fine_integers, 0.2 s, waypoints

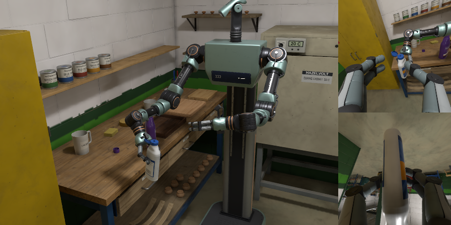R 676 -218 171, 32 62 -71, -92 39 -8, 39, tips 0 -29 145, 12 27 147, -12 27 146. L 658 -1 380, 16 -97 -18, -94 -10 -31, 42, tips 0 30 146, 12 -29 147, -12 -29 147. Camera 1876 537 947, -82 -45 -35, -46 89 -4
67570,-21756,17101,-13681,19905,4621,3856,0,-2869,14487,1152,2700,14658,-1151,2693,14648,65837,-52,38041,12994,-15288,14352,4213,0,3036,14569,1152,-2904,14666,-1151,-2870,14672

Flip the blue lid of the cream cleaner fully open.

69062,-27263,17149,-11395,21182,3862,2379,0,249,13185,1151,-281,13464,-1152,-94,13633,65726,99,38090,12982,-15285,14367,4200,0,3008,14564,1151,-2939,14660,-1152,-2885,14668
